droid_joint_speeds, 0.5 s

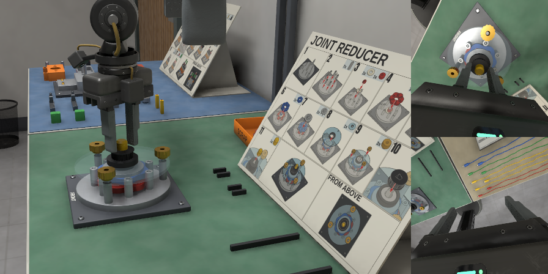R joints 143 32 -131 90 -84 42 134, 517 -350 370, 0 0 -100, 0 -100 0, 110. L joints 106 22 -113 116 -68 6 -48, 460 155 102, 0 0 -100, 77 64 0, 36. Torso joints 745. Base. Camera 481 -652 398, 14 93 -34, 99 -15 1

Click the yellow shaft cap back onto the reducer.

[0.00, 0.00, 0.00, 0.00, 0.00, 0.00, 0.00, 0.00, 0.07, 0.01, 0.04, 0.02, -0.03, 0.08, 0.02, 0.31, 0.000, 0.000, 0.000, 0.000]
